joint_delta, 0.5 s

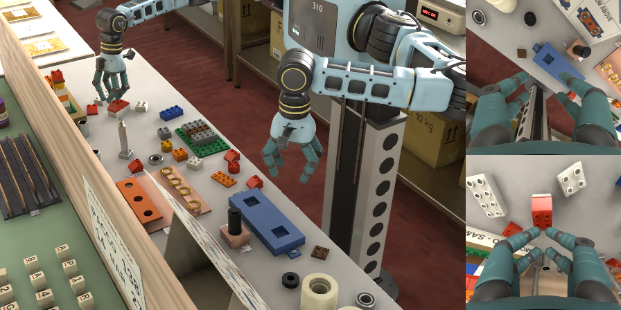R joints 54 64 -58 85 -103 76 81, 536 -387 69, 19 9 -98, -43 90 0, 6, tips 19 -11 130, 19 11 130, -19 11 130, -19 -11 130. L joints 103 81 -96 123 -84 95 -8, 387 322 194, 0 0 -100, 64 -76 0, 44, tips 19 30 131, 19 -30 131, -19 -30 131, -19 30 131. Torso joints 755. Base. Camera 954 1110 899, -39 -72 -57, -87 49 -2

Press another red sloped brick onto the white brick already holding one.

R489493495490494483497507t500497501i500504501m500504501r500497501 L500499500499500500500500t500500500i500500500m500500500r500500500 B500500500
